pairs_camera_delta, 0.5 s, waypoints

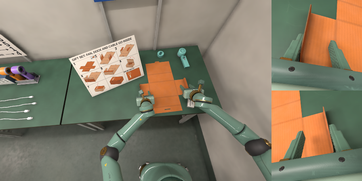R 338 -28 818, -6 -44 90, 100 -9 3, 52. L 60 20 858, -1 -45 89, 99 -13 -5, 53. Base. Camera 804, -6 -43 -90

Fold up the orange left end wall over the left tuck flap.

R: position x=-2 y=+18 z=+38 rotation rx=-0.1 ry=+0.0 rz=+0.0 | L: position x=+1 y=+1 z=+1 rotation rx=-0.2 ry=+0.3 rz=-0.1 grip=-1
